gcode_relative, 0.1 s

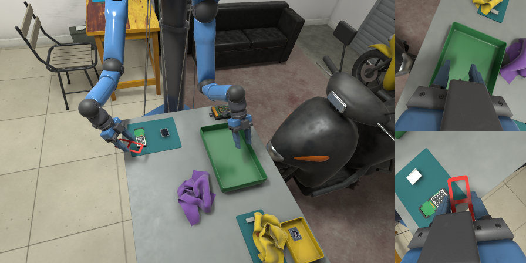R 647 58 898, -3 58 -82, 100 5 -1, 50. L 500 540 936, 43 41 -80, 68 -73 -1, 47. Base. Camera 1146 443 1741, -62 -11 -78, -28 96 8

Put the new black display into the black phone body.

T1 G91 G1 X0.0 Y0.0 Z0.0 A0.0 B0.0 C0.0 S40.6
T2 G91 G1 X-1.9 Y-31.9 Z-1.7 A0.0 B0.1 C-0.5 S47.0
